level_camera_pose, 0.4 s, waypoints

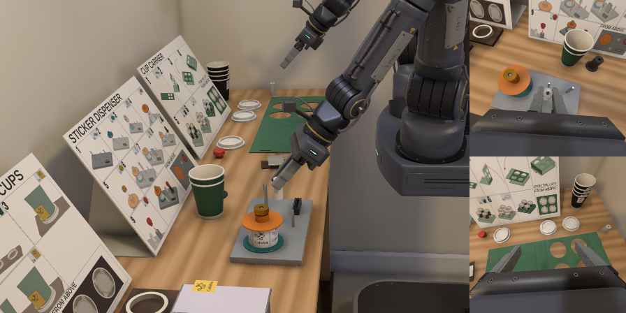R 131 446 1801, -64 74 18, 27 0 96, 110. L 51 534 1126, -65 76 0, 0 0 100, 17. Base. Camera 1444, -3 39 92, 100 7 0
R533612700436574518527500596110 L513634531435576500500500600017 B500500500

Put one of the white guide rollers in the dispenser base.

R533612700435574518527500596110 L507635532435576500500500600000
